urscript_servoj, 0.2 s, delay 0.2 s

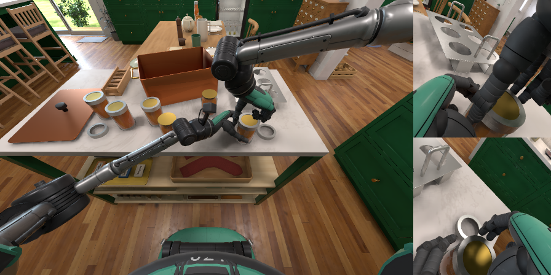R joints 124 26 -116 106 91 -104 150, 469 -137 102, -2 0 -100, 20 -98 0, 79, tips 15 0 125, 24 94 125, 6 94 126, -10 40 65, -21 38 58. L joints 45 29 -59 108 43 -31 77, 470 -135 52, -16 -89 -43, -98 17 0, 79, tips 15 0 124, 24 -93 126, 6 -94 126, -10 -40 65, -21 -39 59. Torso joints 215. Base. Head 0 43. Camera 151 0 416, 61 0 -79, 0 -100 0
servoj([2.1630, 0.4589, -2.0167, 1.8471, 1.5916, -1.8166, 2.6261]) # right
rq_move(45) # right
set_thumb([0.015, 0.000, 0.125]) # right
set_index([0.024, 0.094, 0.125]) # right
set_middle([0.006, 0.094, 0.126]) # right
set_ring([-0.010, 0.040, 0.065]) # right
set_little([-0.021, 0.038, 0.058]) # right
servoj([0.7857, 0.5046, -1.0336, 1.8877, 0.7466, -0.5382, 1.3404]) # left
rq_move(46) # left
set_thumb([0.015, 0.000, 0.124]) # left
set_index([0.024, -0.093, 0.126]) # left
set_middle([0.006, -0.094, 0.126]) # left
set_ring([-0.010, -0.040, 0.065]) # left
set_little([-0.021, -0.039, 0.059]) # left
set_torso([0.215])
set_base([0.000, 0.000, 0.0000])
set_head([0.0015, 0.7516])

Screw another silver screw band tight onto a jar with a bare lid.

servoj([2.3314, 0.6644, -2.1048, 2.0187, 1.4351, -1.6648, 2.2371]) # right
rq_move(32) # right
set_thumb([0.015, -0.002, 0.125]) # right
set_index([0.024, 0.097, 0.125]) # right
set_middle([0.006, 0.097, 0.126]) # right
set_ring([-0.010, 0.041, 0.066]) # right
set_little([-0.022, 0.039, 0.060]) # right
servoj([0.8358, 0.6176, -0.9925, 1.9735, 0.8490, -0.5874, 1.3476]) # left
rq_move(35) # left
set_thumb([0.015, 0.003, 0.124]) # left
set_index([0.024, -0.096, 0.125]) # left
set_middle([0.006, -0.097, 0.125]) # left
set_little([-0.021, -0.039, 0.060]) # left
set_torso([0.214])
